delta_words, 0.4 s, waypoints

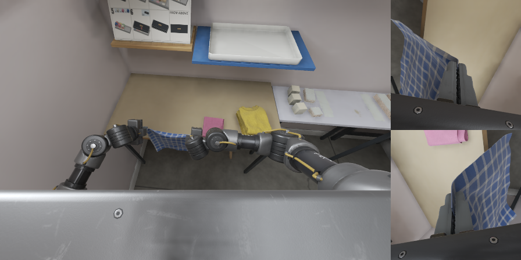R -3 674 357, -4 76 65, -10 64 -76, 2. L -257 657 385, 12 78 62, 5 -62 78, 2. Base. Head 0 60. Camera 1621, 0 87 50, 100 0 0

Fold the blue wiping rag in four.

R left 1 down 32 away 1 tipnear 2 tipright 1 close 2 L left 2 down 31 away 3 tipnear 3 tipleft 1 open 3 B500500500
